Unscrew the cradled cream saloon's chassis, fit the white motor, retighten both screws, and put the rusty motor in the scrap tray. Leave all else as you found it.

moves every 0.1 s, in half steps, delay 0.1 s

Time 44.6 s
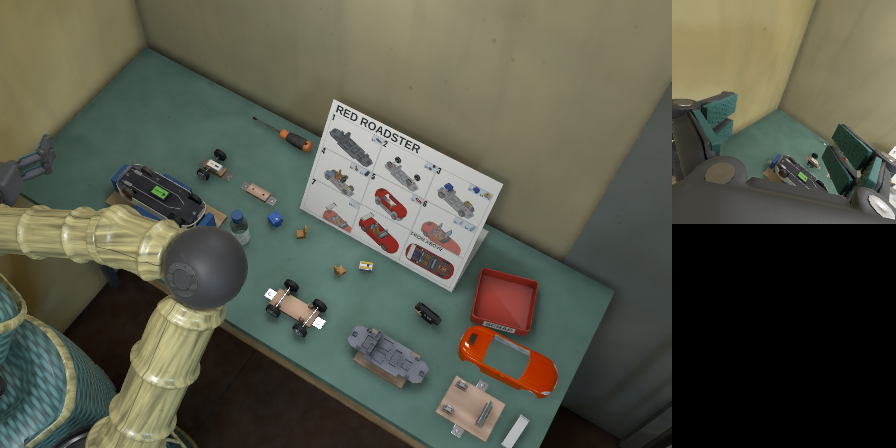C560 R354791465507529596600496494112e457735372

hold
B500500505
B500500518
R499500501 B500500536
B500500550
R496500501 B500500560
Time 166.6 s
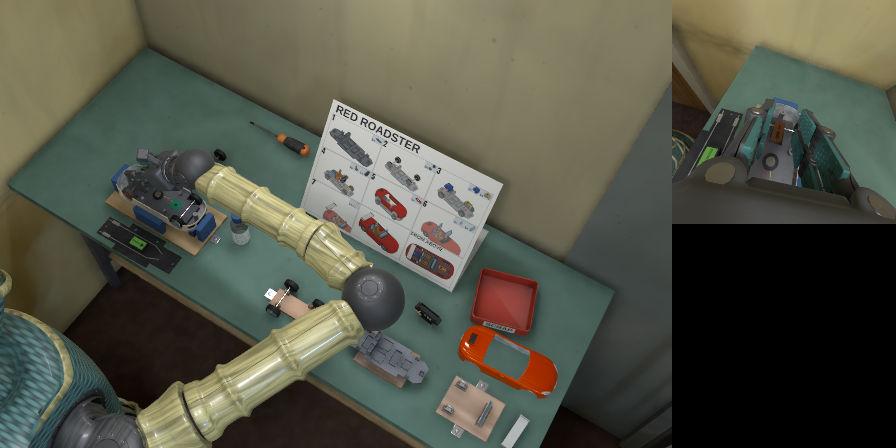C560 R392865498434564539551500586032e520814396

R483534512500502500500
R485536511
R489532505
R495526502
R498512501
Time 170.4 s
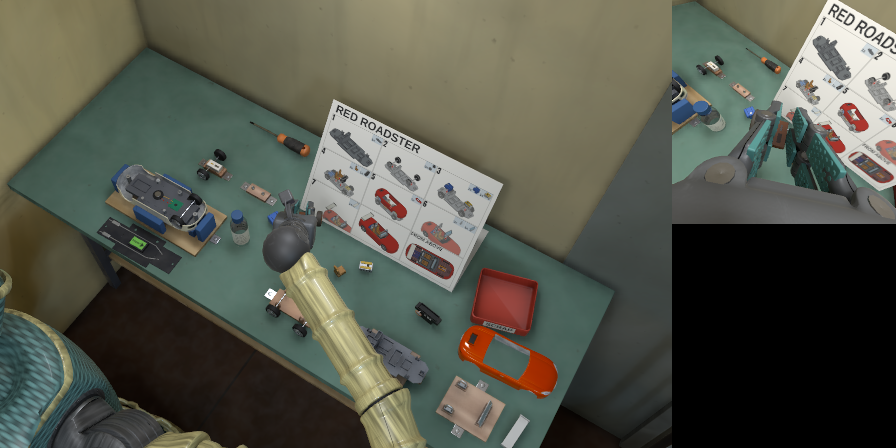C560 R489844457512568572599501484017e534813307

R621502447497538499500
R619502448497538499500
R619502448497536499500
R621500447496536500500
R618502446496536500500
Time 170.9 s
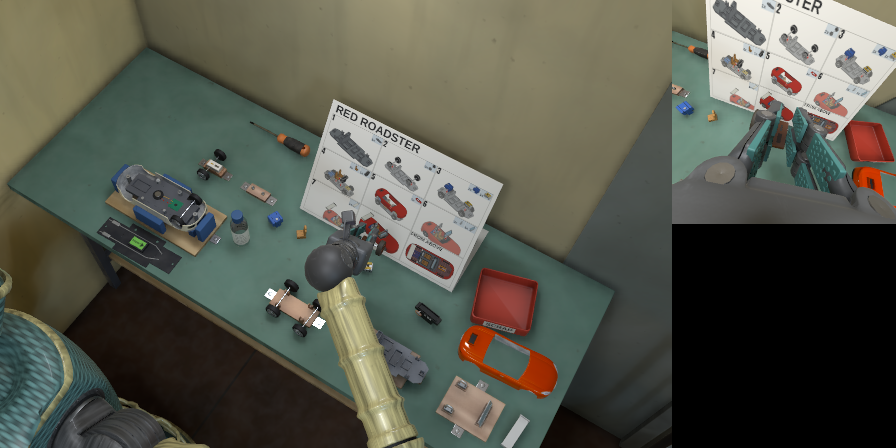C560 R522844442534569564588501452017e532824291

R617502449497536499500
R619502448497538499500
R620504445498538501500
R618506446498536501500
R618512446497536499500
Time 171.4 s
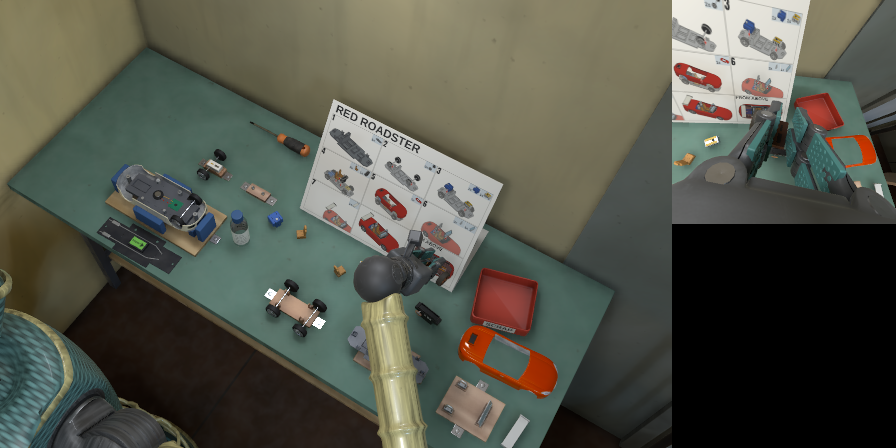C560 R555844428552571548566501425017e530831283

R615520448497536499500
R603528455498532501500
R591536458498528501500
R573550466497524499500
R557562475497518499500
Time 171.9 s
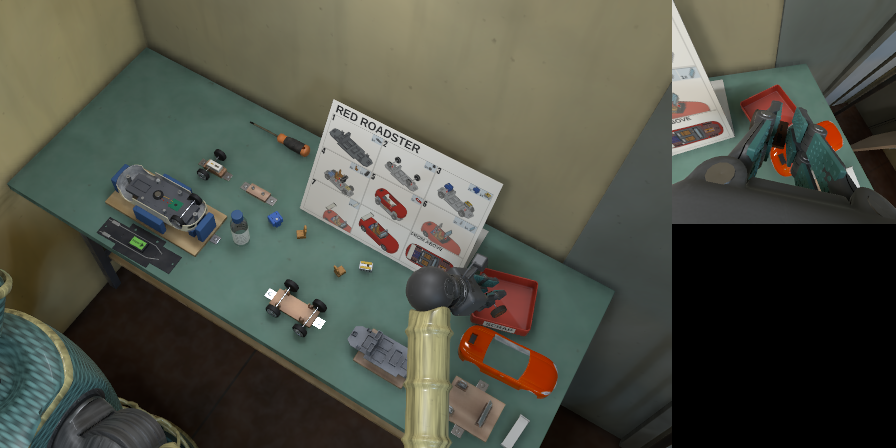C560 R584850414563572529541501409017e529834281

R533562486497510499500
R511550495
R500528500
hold
hold
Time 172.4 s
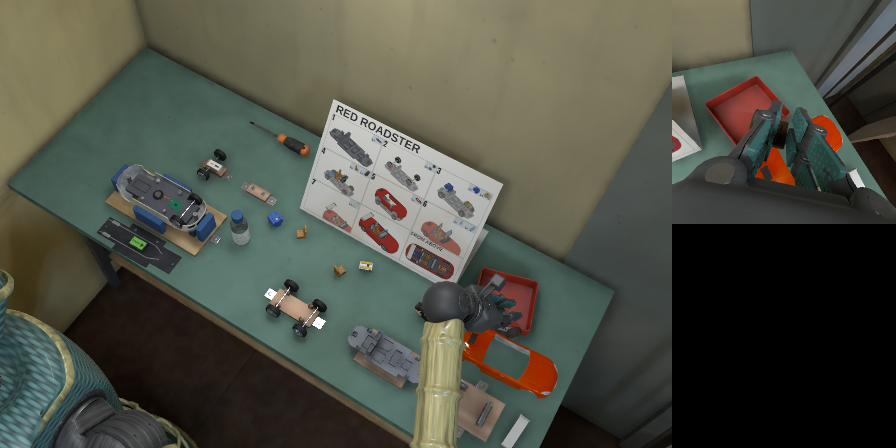C560 R592864410566572523532500405017e529836281

hold
hold
hold
R495496502
hold
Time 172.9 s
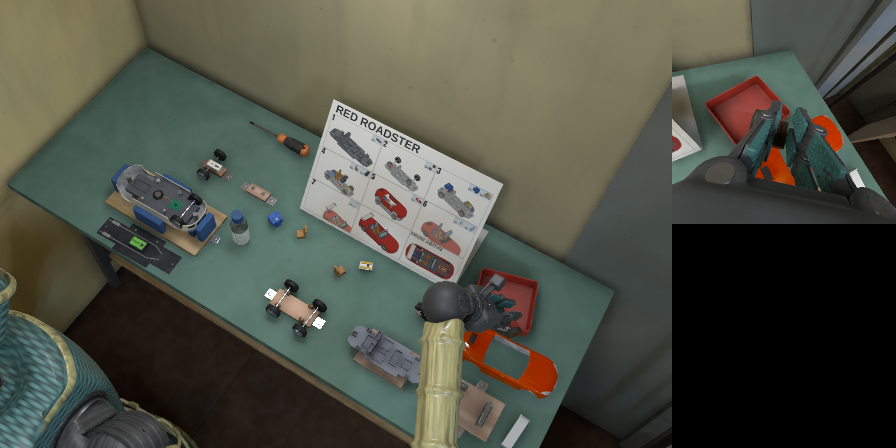C560 R592864411566572523533500405017e529836281

hold
hold
hold
R506508513
R512516532
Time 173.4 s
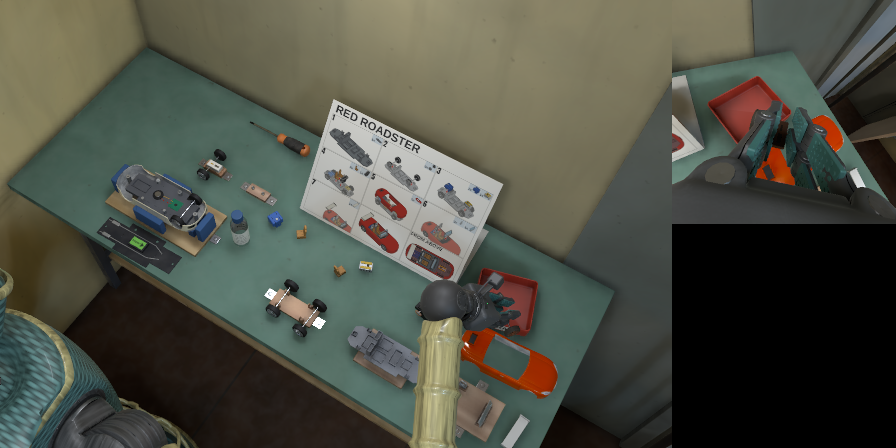C560 R591863411566572523533500406017e529836281

R523528558e521470552
R528538575500502500500
R527554578
R519562564
R508562534502498499500
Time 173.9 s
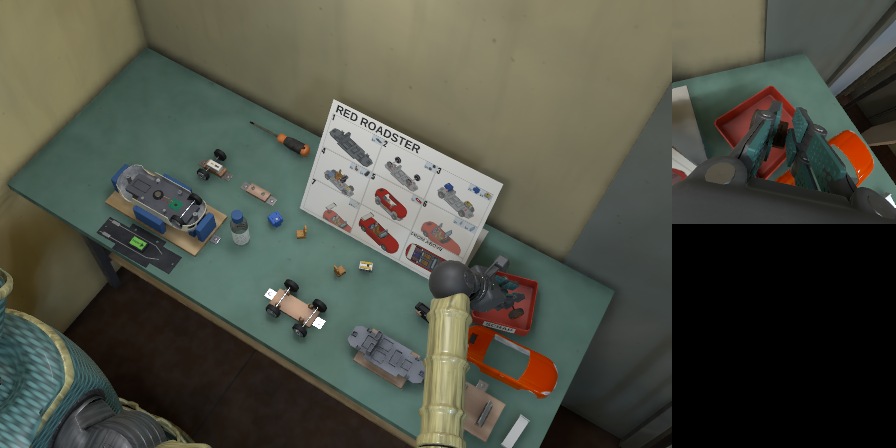C560 R598873426566572521531500405017e534827296

R500556511
R497542499
R497528499
R498510501
hold
